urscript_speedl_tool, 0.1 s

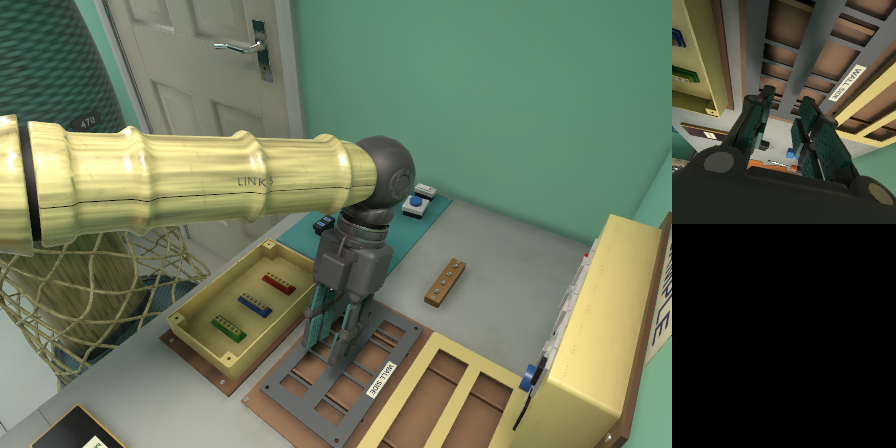R -25 466 322, -28 90 -35, 79 1 -61, 32. Camera 1321, -2 64 77, 100 4 0

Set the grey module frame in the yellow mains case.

speedl(in_tool([0.029, 0.008, 0.059, 0.00, 0.00, 0.00]), a=5)
rq_move(183)
